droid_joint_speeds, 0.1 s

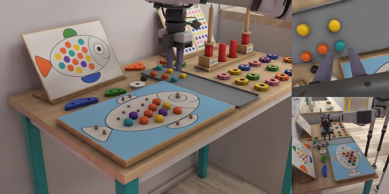R joints -26 99 101 108 85 77 30, 675 -210 829, 1 0 -100, -94 34 -1, 31. Torso joints 605. Base. Camera 254 837 1200, 41 -82 -40, -89 -45 -1

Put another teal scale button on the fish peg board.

[0.02, -0.06, 0.08, -0.01, 0.08, -0.06, -0.01, 0.72, -0.001, 0.000, 0.000, 0.00]
